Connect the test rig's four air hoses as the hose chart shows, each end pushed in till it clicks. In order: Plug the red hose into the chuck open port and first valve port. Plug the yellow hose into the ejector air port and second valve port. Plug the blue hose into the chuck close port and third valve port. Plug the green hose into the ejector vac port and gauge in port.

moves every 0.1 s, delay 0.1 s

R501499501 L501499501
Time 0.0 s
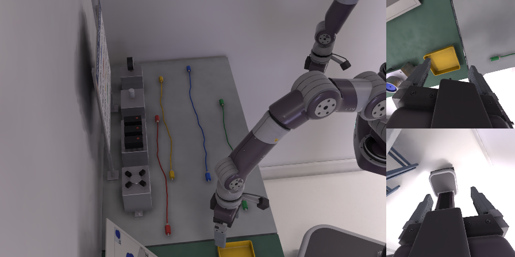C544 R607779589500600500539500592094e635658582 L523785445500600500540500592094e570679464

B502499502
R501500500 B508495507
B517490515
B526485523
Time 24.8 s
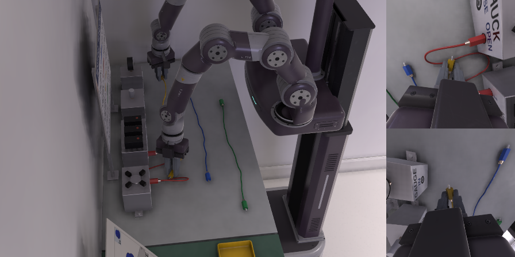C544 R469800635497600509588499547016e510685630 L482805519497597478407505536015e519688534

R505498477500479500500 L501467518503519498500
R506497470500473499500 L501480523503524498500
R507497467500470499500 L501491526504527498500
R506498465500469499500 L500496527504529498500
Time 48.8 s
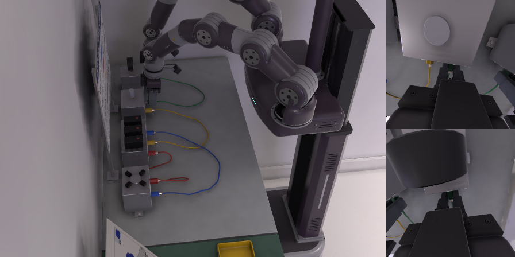C544 R457805639490600498487501599016e502690637 L459805604490599499489500599015e515708575

R491499498 L491498498
R488500497 L487501497
R485500497 L484501497
R482500497 L482501497
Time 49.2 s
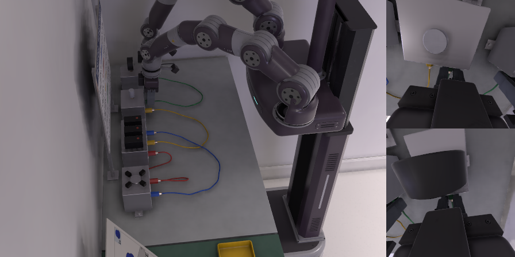C544 R456805639492600498488501599016e500692636 L458804604491600499489500599015e513711575

R482500497500500502500 L484501497
R488500498 L488501498
R495500499 L495501499
R503500499 L502501499
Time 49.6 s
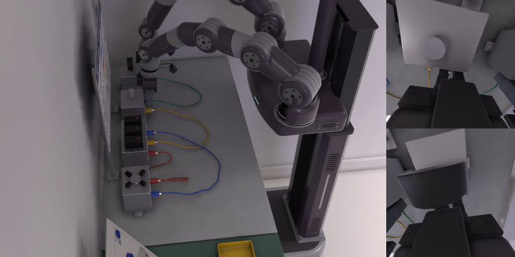C544 R455805639492600498487501599016e499693636 L457804603491600499489500599015e512713575

R504500499 L504501499
hold
hold
R502498499 L502498499 B500500500
R502498499500500500500 L502498499500500500500
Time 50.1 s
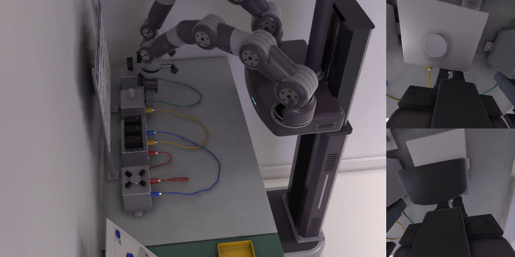C544 R455805639490599498488501599016e501691636 L457805604489599499489499599015e514709575

hold
hold
hold
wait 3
R502498499500500500515 L502498499500500500515
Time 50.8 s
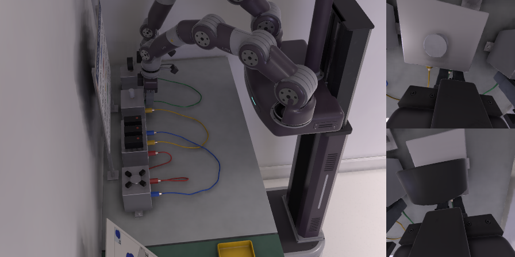C544 R455805639490599498488501599016e501690636 L457805604489599499489499599015e514709575

hold
hold
hold
R500500500500500500488 L501500499500500500488
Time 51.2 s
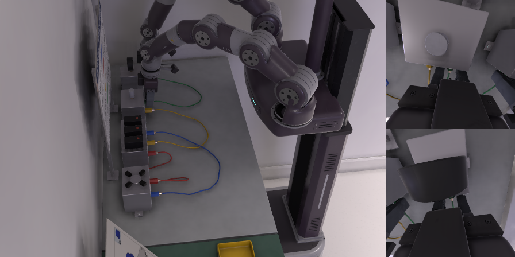C544 R455805639490599498488501599031e501690636 L457804603489599499489499599030e514709575

R507491500 L507492500
R518478501 L517479501500500500511
R528469503500500500511 L528469501
R535467506500500499500 L536467500500500499500
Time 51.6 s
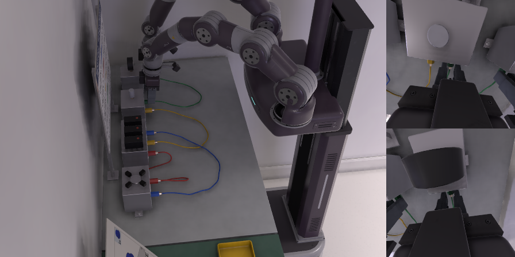C544 R458801639490599498488501599019e504686637 L460801604490599499489499599029e516704575

R538470509501500498500 L540469498500500497500
R540473512501500496500 L542473497500500496500
R536479511501500496500 L538479496500500496500
R528485508501500497500 L530485496499500497500
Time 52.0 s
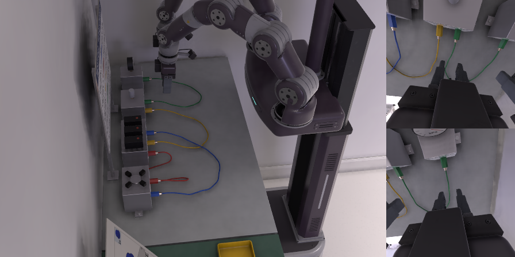C544 R473788643492600499488500599030e517673638 L476788604492600500489499599029e527688573

R517491505 L518491497
R508496502 L508495499
R503499500 L503498499
R502499499500500499500
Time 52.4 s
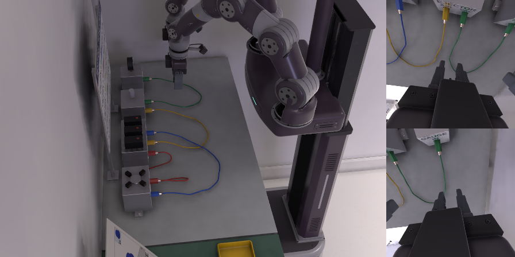C544 R481784646494600499487500599030e523669639 L484784603494600499489500599029e532683572

hold
hold
hold
hold
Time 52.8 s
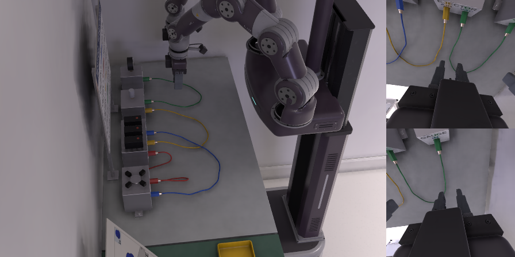C544 R481784646495600499487500599030e523669639 L484784603494600499489501599029e532682571

hold
hold
hold
hold
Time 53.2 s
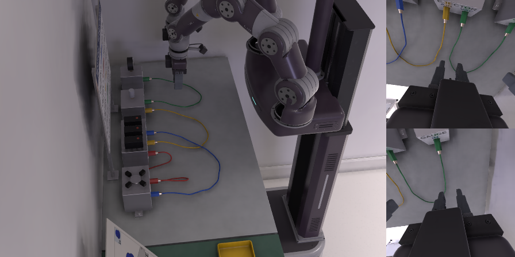C544 R481784646495600499487500599030e523669639 L484784603494600499489501599029e532683571

hold
hold
hold
hold
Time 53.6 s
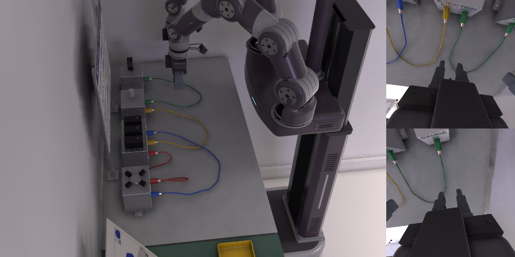C544 R481784646495600499487500599030e523669639 L484784603494600499489501599029e532683571

done
